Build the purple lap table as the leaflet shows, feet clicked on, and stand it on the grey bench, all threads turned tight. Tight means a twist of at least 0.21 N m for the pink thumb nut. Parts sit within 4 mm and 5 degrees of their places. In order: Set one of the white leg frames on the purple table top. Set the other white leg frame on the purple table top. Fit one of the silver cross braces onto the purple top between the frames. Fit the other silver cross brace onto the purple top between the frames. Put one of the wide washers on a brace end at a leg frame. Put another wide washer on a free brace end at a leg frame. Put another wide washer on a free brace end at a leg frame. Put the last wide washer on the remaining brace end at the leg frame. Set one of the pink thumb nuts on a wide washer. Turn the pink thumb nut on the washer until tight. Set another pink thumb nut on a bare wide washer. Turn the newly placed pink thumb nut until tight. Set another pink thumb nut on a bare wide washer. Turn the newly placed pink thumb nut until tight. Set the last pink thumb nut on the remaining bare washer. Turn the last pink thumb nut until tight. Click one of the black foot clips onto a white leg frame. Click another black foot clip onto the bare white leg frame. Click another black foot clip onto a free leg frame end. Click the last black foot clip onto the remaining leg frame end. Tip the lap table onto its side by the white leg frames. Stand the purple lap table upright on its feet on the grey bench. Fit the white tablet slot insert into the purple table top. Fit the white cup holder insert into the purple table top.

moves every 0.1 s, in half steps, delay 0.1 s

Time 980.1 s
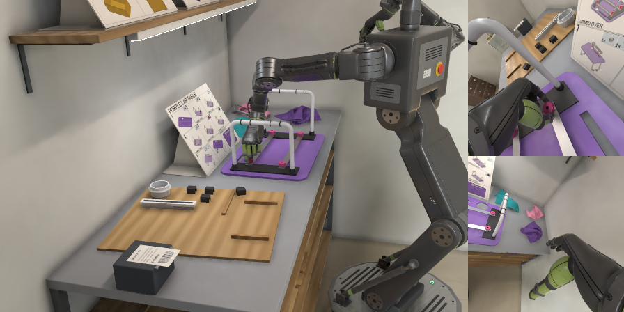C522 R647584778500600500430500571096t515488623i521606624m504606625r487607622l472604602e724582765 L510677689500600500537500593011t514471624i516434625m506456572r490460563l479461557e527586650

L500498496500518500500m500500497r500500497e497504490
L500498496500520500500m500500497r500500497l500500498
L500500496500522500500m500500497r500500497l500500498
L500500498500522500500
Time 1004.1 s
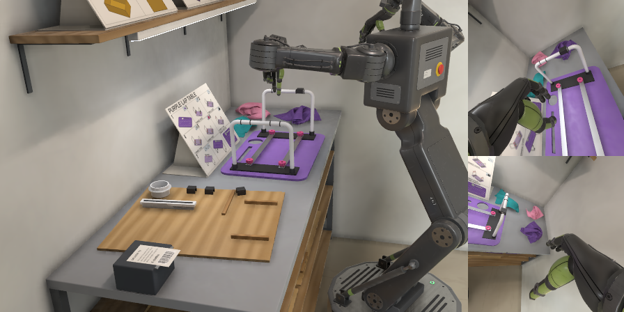C522 R647584778500600500430500571096t515488623i521606624m504606625r487607622l472604602e724583766 L540619722500600500508500400039t515480625i524426625m507426625r490460566l478461559e523567624

L510502517
L507500511
L504498504
hold
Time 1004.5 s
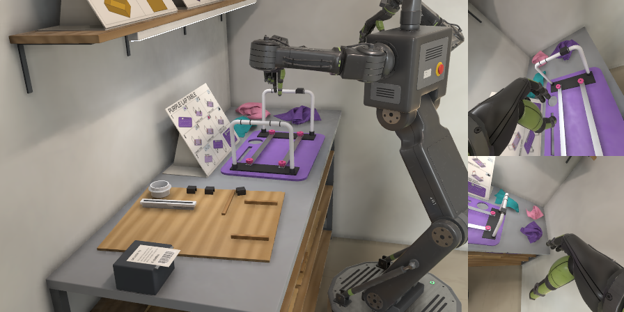C522 R647585778500600500430500571096t515488623i521606624m504606625r487607622l472604602e724583766 L542620726500600500508500400039t515480625i524426625m507426625r490460566l478461559e523567627

hold
hold
hold
B497504498
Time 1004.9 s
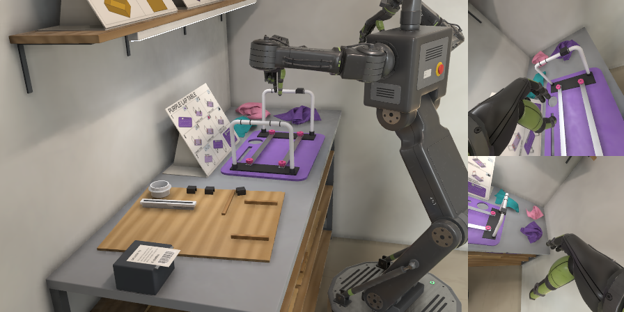C522 R647584778500600500430500571096t515488623i521606624m504606625r487607622l472604602e724583766 L542620726500600500508500400039t515480625i524426625m507426625r490460566l478461559e523567627

B491512493
B485521488
B479528484
B473535480
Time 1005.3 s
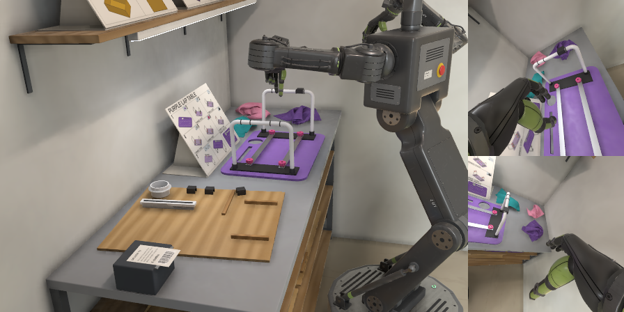C522 R649585769500600500432500574096t515488623i521606624m504606625r487607622l472604602e726583753 L543620720500600499504499400039t515480625i524426625m507426625r490460566l478461559e520567620

B469542476
B466547473
B464550472
B462552470
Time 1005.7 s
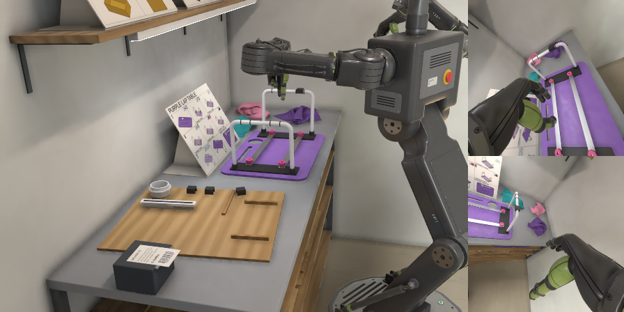C522 R654584743500600500438500579096t515488623i521606624m504606625r487607622l472604602e729583722 L544620703500600500496500400039t515480625i524426625m507426625r490460566l478461559e514567607

B462553469
B462553470
L500498498500498500500 B463551471
B465548472
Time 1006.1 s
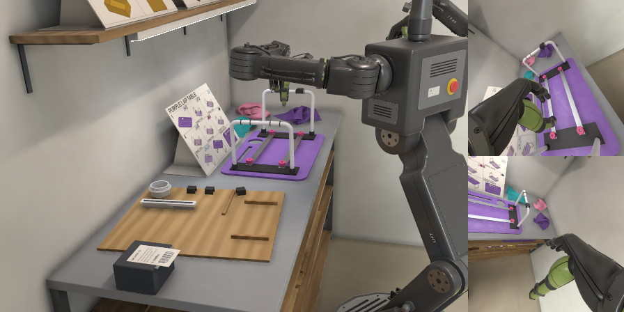C522 R657584713500600500446500584096t515488623i521606624m504606625r487607622l472604602e730583685 L544620684500600500488500401039t515480625i524426625m507426625r490460566l478461559e505567591

B468544475
B472538478
B477532482
B482524486
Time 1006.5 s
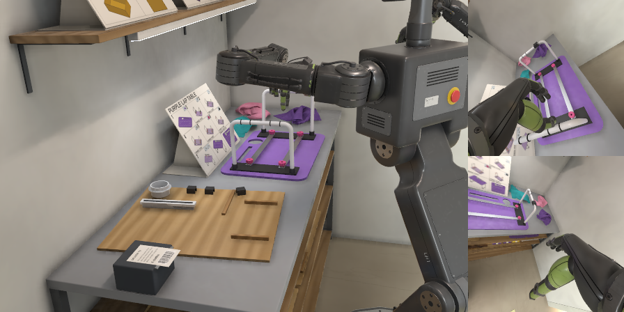C522 R657584690500600500452500588096t515488623i521606624m504606625r487607622l472604602e728583658 L542619669500600500481500402039t515480625i524426625m507426625r490460566l478461559e497567580

B488516490
B494508495
hold
hold
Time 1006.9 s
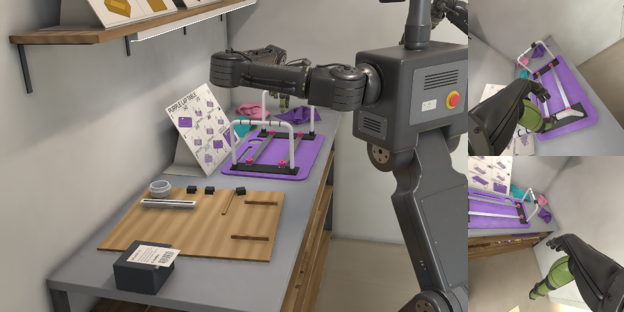C522 R657584685500600500454500589096t515488623i521606624m504606625r487607622l472604602e727583651 L542620666500600500479500402039t515480625i524426625m507426625r490460566l478461559e495567578

hold
hold
hold
hold
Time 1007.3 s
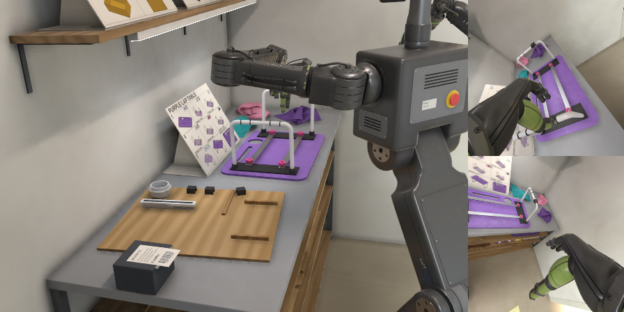C522 R657585686500600500454500589096t515488623i521606624m504606625r487607622l472604602e727583651 L542620666500600499479499402039t515480625i524426625m507426625r490460566l478461559e495567578

hold
hold
L498500496
L485504485
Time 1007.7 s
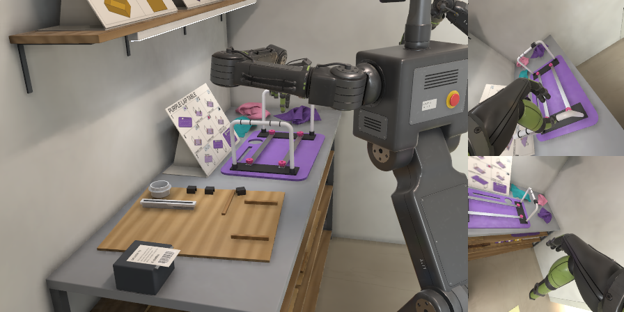C522 R657585686500600500454500589096t515488623i521606624m504606625r487607622l472604602e727583651 L542620666500600499479500402039t515480625i524426625m507426625r490460566l478461559e495567577

L471508467500498500500
L453514447500494500500
L438522432500490500500
L432538427500486500500
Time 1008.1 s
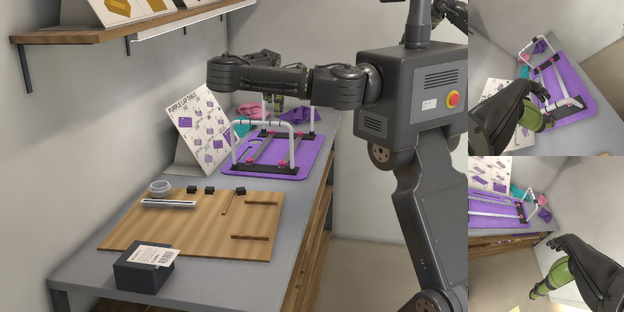C522 R657585686500600500454500589096t515488623i521606624m504606625r487607622l472604602e727583651 L532623656500600500483500401039t515480625i524426625m507426625r490460566l478461559e491570564

L434552434500482500500
L439566442500480500500e494524431
L443576446500480500500e498522440
L445580449500482500500
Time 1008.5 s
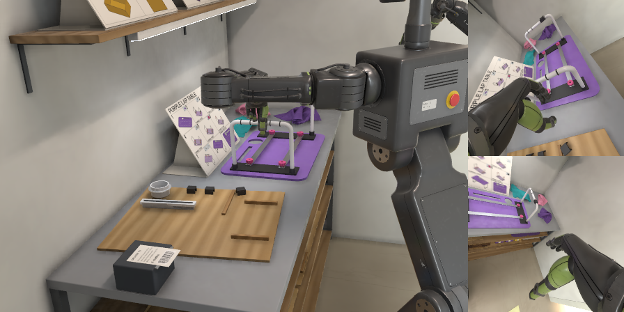C522 R657584685500600500454500589096t515488623i521606624m504606625r487607622l472604602e727583651 L518638643500600500498500400039t515480625i524426625m507426625r490460566l478461559e489575548

L446582451500482500500
L446584453500482500500
L448584455500482500500
L456580460500484500500
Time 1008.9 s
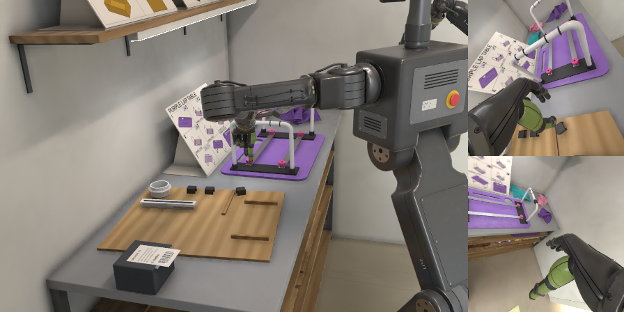C522 R657584685500600500454500589096t515488623i521606624m504606625r487607622l472604602e727583651 L506657633501600500512500401039t515480625i524426625m507426625r490460566l478461559e490581539

L463574466500488500500
L476558478500492500500
L491540489
L498522496
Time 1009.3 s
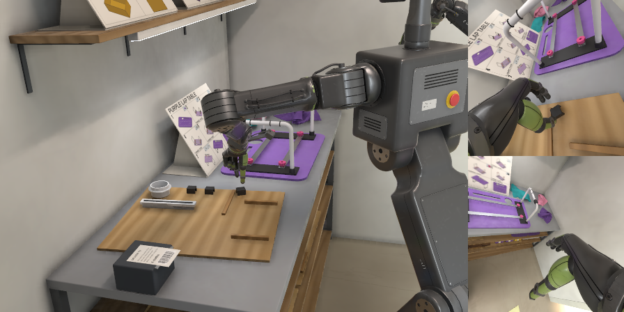C522 R657584686500600500454500589096t515488623i521606624m504606625r487607622l472604602e727583651 L500670628501600500518500402039t515480625i524426625m507426625r490460566l478461559e491585538

L500510498
L500502498
hold
hold
hold
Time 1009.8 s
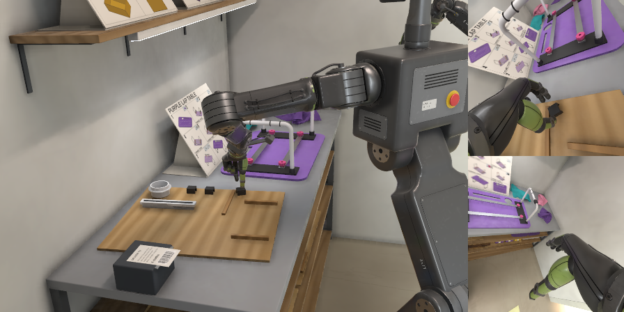C522 R657585686500600500454500589096t515488623i521606624m504606625r487607622l472604602e727583651 L500672628501600500518500402039t515480625i524426625m507426625r490460566l478461559e491586538

hold
L502498500
hold
L502500500
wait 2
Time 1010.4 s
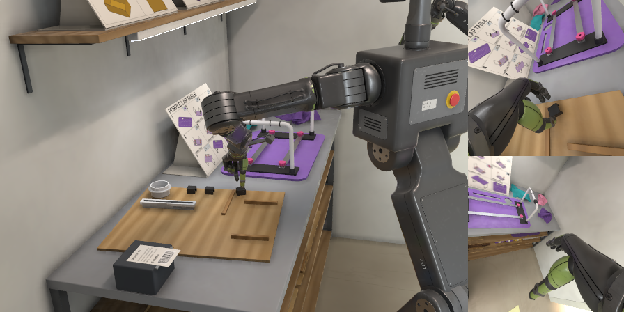C522 R657584686500600500454500589096t515488623i521606624m504606625r487607622l472604602e727583651 L501672628501600500518500402039t515480625i524426625m507426625r490460566l478461559e491586539

L500512498
L500528498500504502500
L500530498
L502526498e499506514
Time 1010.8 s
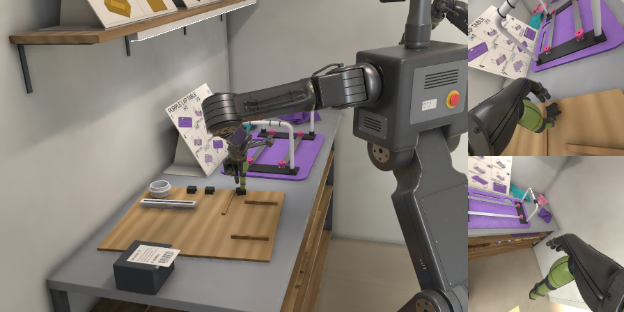C522 R657584685500600500454500589096t515488623i521606624m504606625r487607622l472604602e727583651 L501676628501600500517499401039t515480625i524426625m507426625r490460566l478461559e491588541

L502516498
L500508498
hold
L500500500
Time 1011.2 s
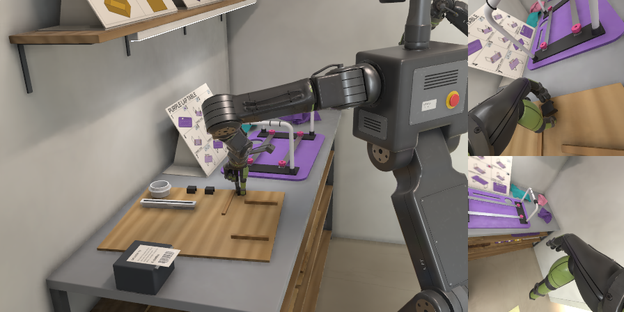C522 R657584686500600500454500589096t515488623i521606624m504606625r487607622l472604602e727583652 L501680628500600500516500401039t515480625i524426625m507426625r490460566l478461559e491588542

L500498500
hold
Lt500493499i500506500m500505500
Lt500487499i500512500m500511500
Lt500487500i500512500m500511500
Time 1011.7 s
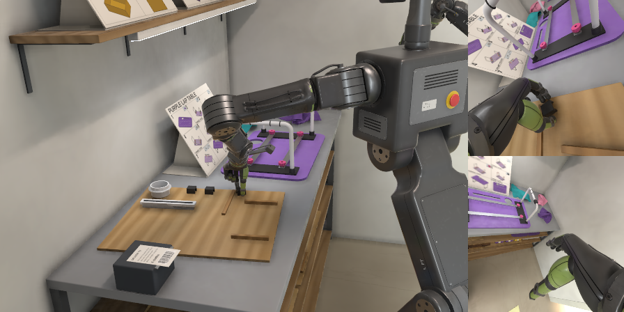C522 R657584686500600500454500589096t515488623i521606624m504606625r487607622l472604602e727583652 L501680628500600500517500401028t515474624i524432626m507431625r490460566l478461559e491588542

Lt500498500i500502500m500502500
Lt501486495i498506497m499504497r500500499l501500499
Lt503471488i497513495m499511494r500500497l501500497
Lt505462481i497520492m499517491
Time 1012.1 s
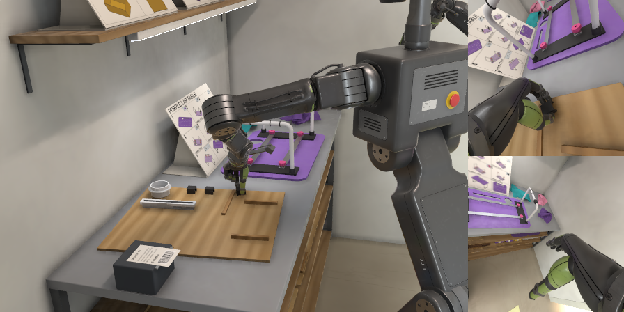C522 R657584686500600500454500589096t515488623i521606624m504606625r487607622l472604602e727583652 L501680628500600500517500401021t515470624i523434625m506434624r490460565l479461558e491588542

Lt505464483r500500497
Lt505464483i497522492m499519492r500500497l501499497
Li497522492
Lr500500497
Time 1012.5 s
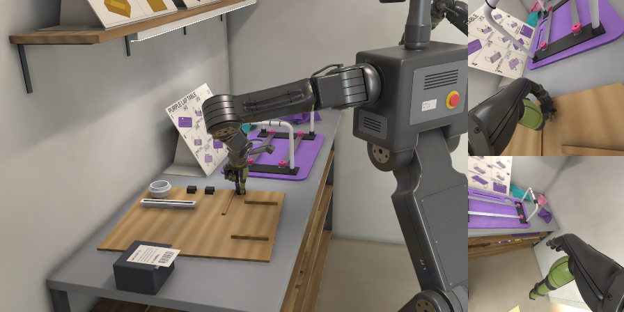C522 R657584685500600500454500589096t515488623i521606624m504606625r487607622l472604602e727583652 L501680628500600500517500401020t515469624i523435625m507435624r490460561l479460555e491588542

L500496498r500500497l500500498
L500484498
L502468500
L504450502t505463482i497521492r499499498l500499499
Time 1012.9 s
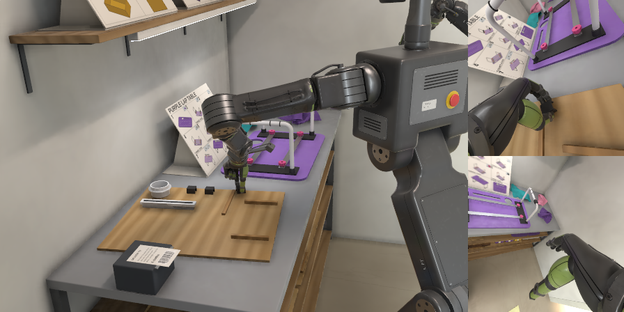C522 R657584686500600500454500589096t515488623i521606624m504606625r487607622l472604602e727583652 L501677629500600500516500401020t515469624i523435625m507435624r491460558l479460553e491587541

L509436507500504500500
L522424518500510500500
L533416531500514500500r500499499l500499499
L540414540500516500500
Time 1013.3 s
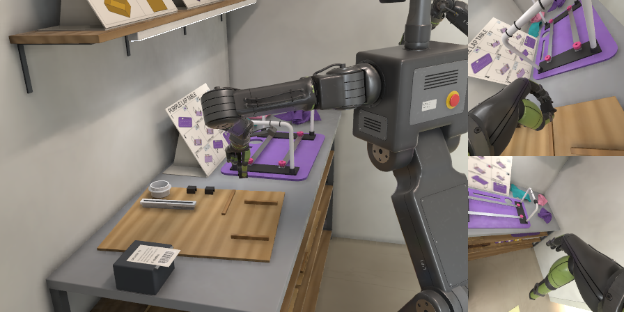C522 R657584685500600500454500589096t515488623i521606624m504606625r487607622l472604602e727583652 L505661633500600500510500401020t515469624i523435625m507435624r490459557l478459552e490582540

L546414544500518500500
L548414545500520498500r500498499e494472540
L550416545500520498500e500466548
L550416547500520500500
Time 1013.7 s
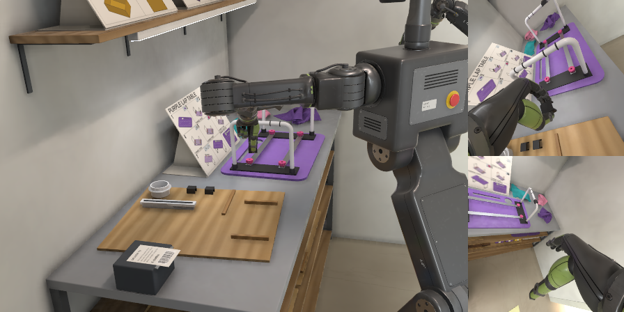C522 R657584686500600500454500589096t515488623i521606624m504606625r487607622l472604602e727583651 L515642643501600500495500400020t515469624i523435625m507435624r490457556l478458551e489576548

L550420549500520500500
L551424555500520500500
L553432559500520500500
L553450561500518500500
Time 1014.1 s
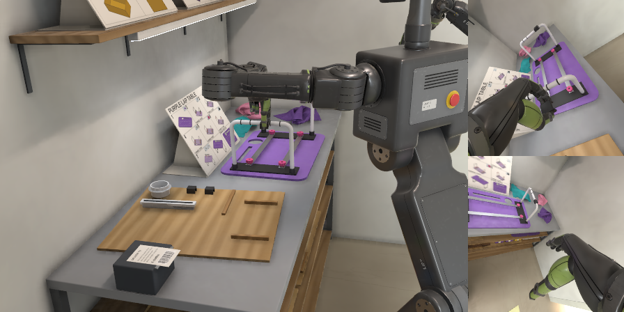C522 R657585686500600500454500589096t515488623i521606624m504606625r487607622l472604602e727583651 L527626655500600499480499402020t515469624i523435625m507435624r490457556l478458551e490570562

L547470557502516500500
L531494539502512500500
L516514520e508500527
L506516505
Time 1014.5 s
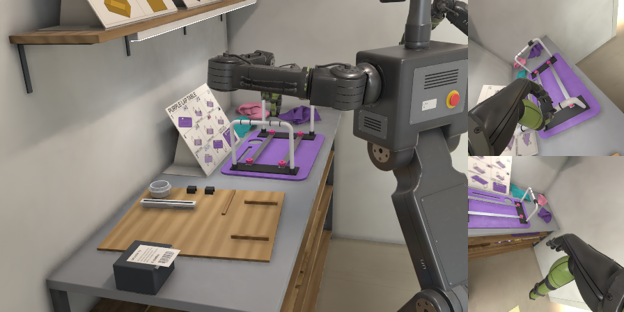C522 R657585686500600500454500589096t515488623i521606624m504606625r487607622l472604602e727583651 L534624665500600499471499404020t515469624i523435625m507435624r490457556l478458551e493568573

L500510498
hold
hold
hold
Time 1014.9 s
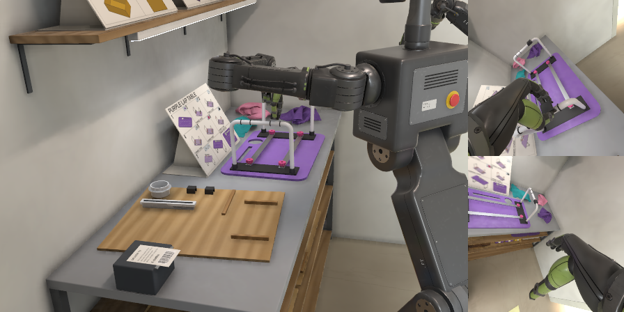C522 R657584686500600500454500589096t515488623i521606624m504606625r487607622l472604602e727583651 L535626665500600500471500404020t515469624i523435625m507435624r490457556l478458551e493569573

L500502498500502500500
L498506496
L498508496
L498510496
L500510498
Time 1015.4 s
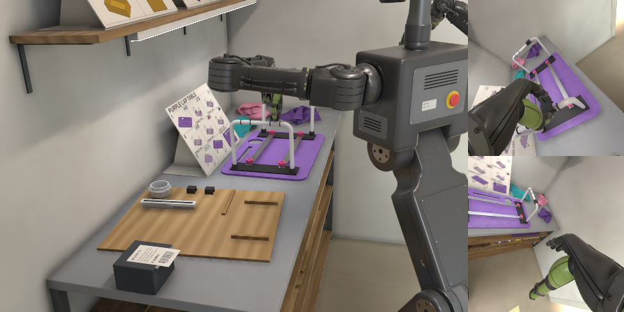C522 R657584686500600500454500589096t515488623i521606624m504606625r487607622l472604602e727583651 L534627665500600499470499405020t515469624i523435625m507435624r490457556l478458551e493570573

L500508498t504464482
L500508498
L498510496
L498510496
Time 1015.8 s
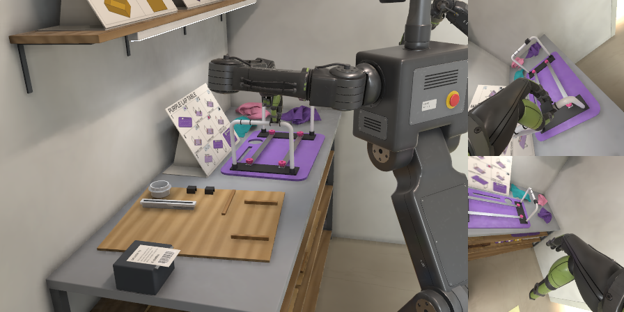C522 R657585686500600500454500589096t515488623i521606624m504606625r487607622l472604602e727583651 L534630665500600499470499405020t515469623i523435625m507435624r490457556l478458551e493571573

L500508498
L500510498
L500510496
L498512496
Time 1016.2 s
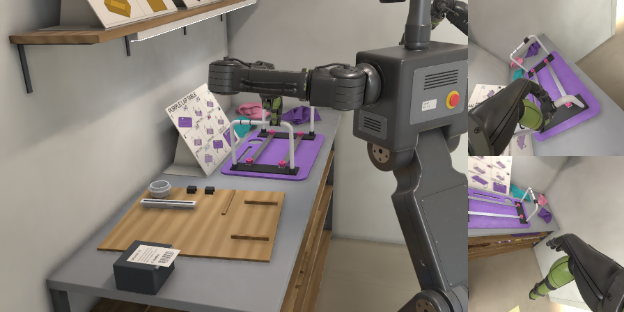C522 R657584686500600500454500589096t515488623i521606624m504606625r487607622l472604602e727583651 L534632665500600500470500405020t514469623i523435625m507435624r490457556l478458551e493572574

L498516496
L498520496
L498526496
L498530496
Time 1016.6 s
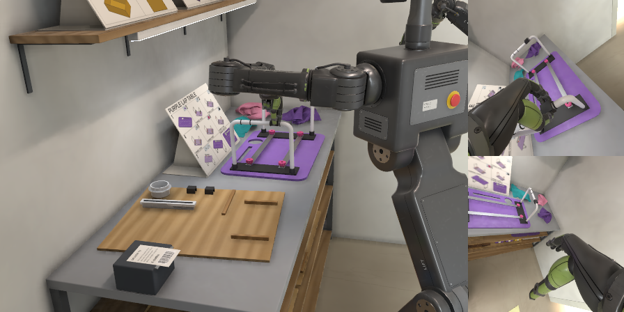C522 R657584685500600500454500589096t515488623i521606624m504606625r487607622l472604602e727583652 L535632665500600501470501405019t514470623i523435625m506435624r490457556l478458551e493572574

L499534494
L499538494
L497542494
L497544494
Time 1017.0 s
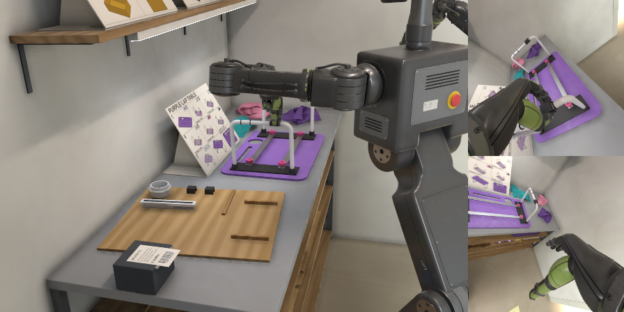C522 R657584685500600500454500589096t515488623i521606624m504606625r487607622l472604602e727583652 L535632665500600502470502404019t514470623i522436624m506436623r490457556l478458551e493573574

L497548494
L496502504500500500500
hold
hold
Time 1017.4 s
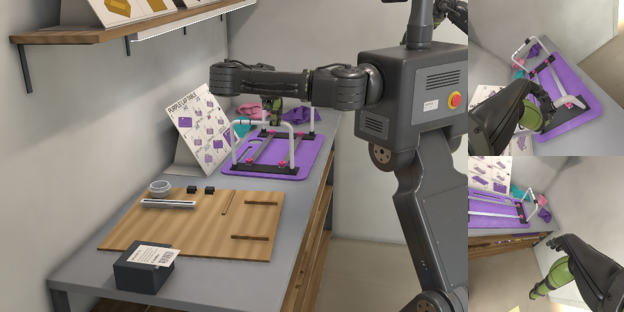C522 R657585685500600500454500589096t515488623i521606624m504606625r487607622l472604602e727583652 L534632665500600502470502405020t514471623i523437624m506436624r490457556l478458551e493573574

L498504500t506461482i498518493m499516493
hold
hold
L498502498498500500500t503476492i499511497m499510496
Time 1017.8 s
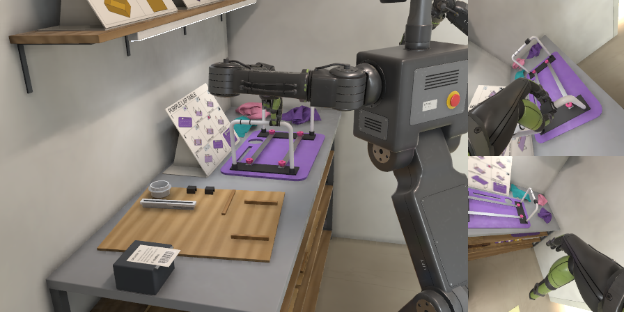C522 R657584685500600500454500589096t515488623i521606624m504606625r487607622l472604602e727583652 L534632665500600502470502405020t514471623i523437624m506436624r490457556l478458551e493573574

L498498496t500496499i500502499m500502499
L499494494496500500500t500502500i500499500m500499500
L499490492t500504500i500497500m500497500
L499484492498500500500t500508500i500493500m500493500r500501501l500501501
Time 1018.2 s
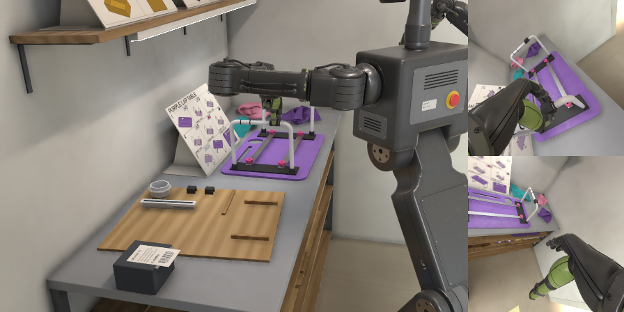C522 R657585686500600500454500589096t515488623i521606624m504606625r487607622l472604602e727583652 L534632665500600500470500405025t514473623i523433625m506433625r490457556l478458551e493572574

L499476492t501508500i500492500m500492500r500501502l500501504
L499462494t501505501i500492500m500493500r500502506l500501503
L496452496i501498501m500498501r500501504l501501506
L479460486500498498500r500503504l501501504
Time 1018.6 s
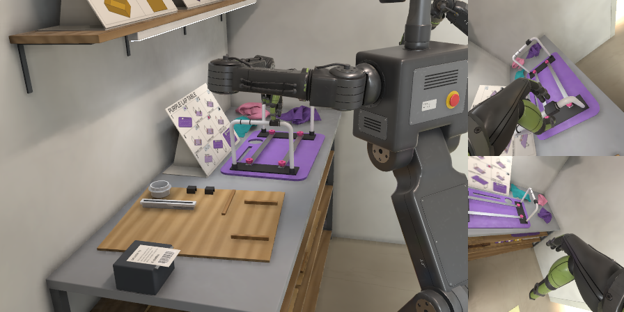C522 R657584685500600500454500589096t515488623i521606624m504606625r487607622l472604602e727583651 L534624664500600499470499405041t515480624i523425625m506425625r490459561l478460555e493570572

L458476474r500502503l500500503e491492463
L439504462500498500500i500501500m500501500r500501503l500500502e489502451
L428530455500496500500
L422548453500496500500r500500502
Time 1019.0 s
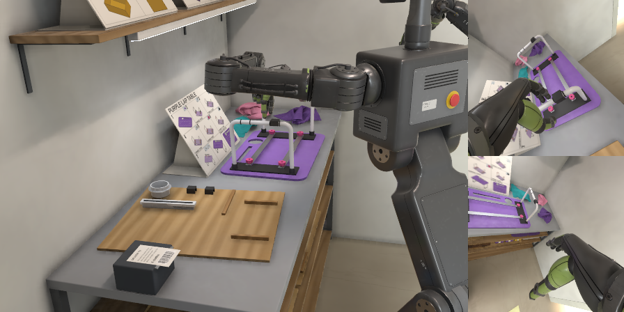C522 R657584686500600500454500589096t515488623i521606624m504606625r487607622l472604602e727583651 L522624657501600499472500404039t515480624i524426626m506426625r490461564l478460559e490571562

L422556455500496500500r500499502
L425558459500496500500l501501501
L425560461500496500500
L425562461500496500500
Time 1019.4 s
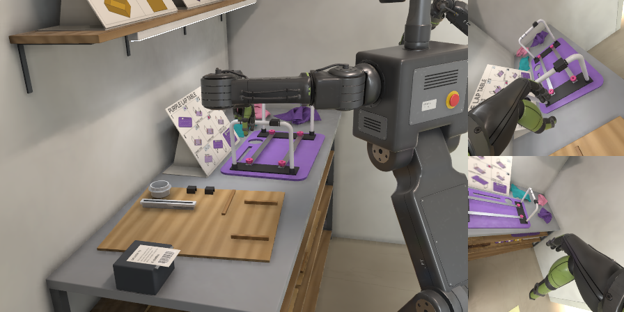C522 R657584685500600500454500589096t515488623i521606624m504606625r487607622l472604602e727583651 L505638648501600499475500403039t515480624i524427626m506426625r490460566l479461560e489577551

L427562461500496500500
L427560461e500512478
Re500500500 L427560461500496500500
L429562463
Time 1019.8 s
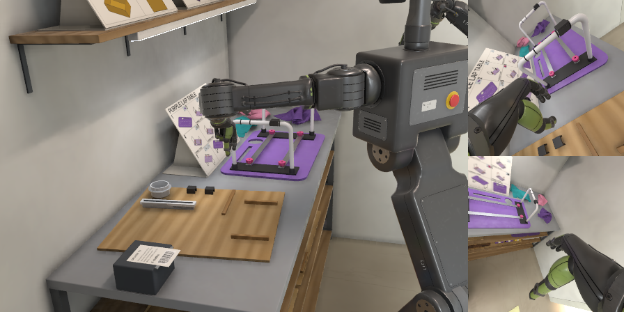C522 R657584685500600500454500589096t515488623i521606624m504606625r487607622l472604602e727583652 L488652640502600499478500402039t515480624i524427626m506426625r490460566l479461560e490581545

L431566463500496502500
L441564468
L454558474500498502500
L471544483
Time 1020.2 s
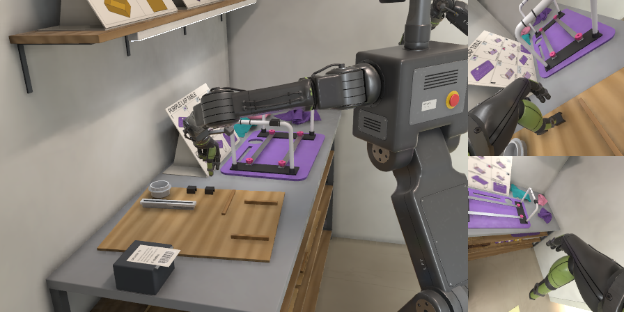C522 R657584685500600500454500589096t515488623i521606624m504606625r487607622l472604602e727583651 L475666633502600499480500402039t515480624i524427626m506426625r490460566l479461560e490587546

L487530493
L498518498
L500510498
L502502498
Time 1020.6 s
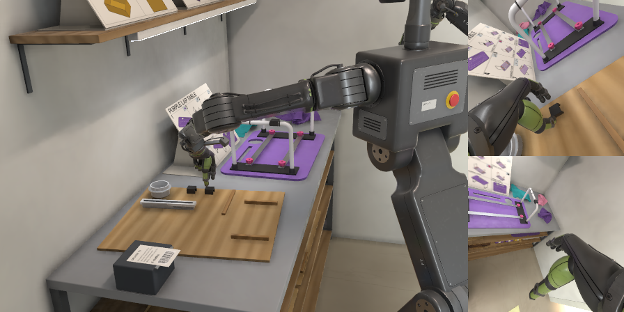C522 R657584685500600500454500589096t515488623i521606624m504606625r487607622l472604602e727583651 L473672632501600499480500402039t515480624i524427626m506426625r490460566l479461560e490589547

hold
hold
hold
L500514498
L500530498
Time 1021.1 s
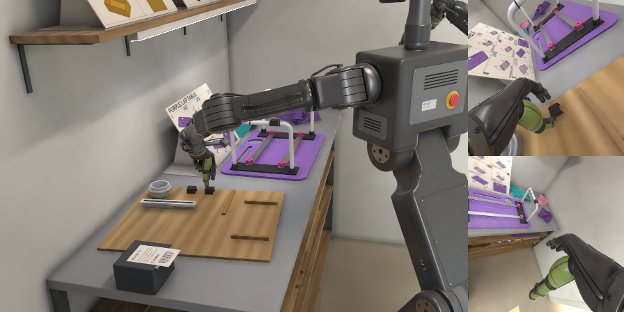C522 R657584685500600500454500589096t515488623i521606624m504606625r487607622l472604602e727583651 L473672632501600500480500402039t515480624i524427626m506426625r490460566l479461560e490590547

L502532500
L502524500
L500516498
L500508498
